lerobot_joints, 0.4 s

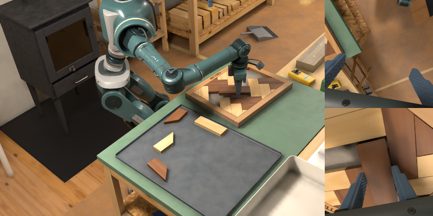R joints 62 68 -51 90 -96 102 29, 455 -423 65, -2 7 -100, -17 -98 -7, 43. L joints 128 10 -96 78 -53 99 -111, 417 -6 300, 0 0 -100, 0 100 0, 110. Torso joints 327. Base. Camera 46 -1815 1125, 4 78 -62, 99 -12 -9
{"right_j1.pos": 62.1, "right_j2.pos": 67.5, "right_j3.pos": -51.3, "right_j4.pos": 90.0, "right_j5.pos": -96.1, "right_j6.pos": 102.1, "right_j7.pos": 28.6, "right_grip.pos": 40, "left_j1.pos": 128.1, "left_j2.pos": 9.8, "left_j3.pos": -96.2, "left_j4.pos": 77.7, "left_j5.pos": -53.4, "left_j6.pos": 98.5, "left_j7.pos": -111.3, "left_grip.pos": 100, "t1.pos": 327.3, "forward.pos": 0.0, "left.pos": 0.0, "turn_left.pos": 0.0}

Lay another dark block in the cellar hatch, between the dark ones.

{"right_j1.pos": 61.6, "right_j2.pos": 67.5, "right_j3.pos": -51.5, "right_j4.pos": 89.9, "right_j5.pos": -96.3, "right_j6.pos": 101.3, "right_j7.pos": 28.8, "right_grip.pos": 34, "left_j1.pos": 128.1, "left_j2.pos": 9.9, "left_j3.pos": -96.2, "left_j4.pos": 77.8, "left_j5.pos": -53.4, "left_j6.pos": 98.5, "left_j7.pos": -111.3, "left_grip.pos": 100, "t1.pos": 327.4, "forward.pos": 0.0, "left.pos": -0.2, "turn_left.pos": 0.0}
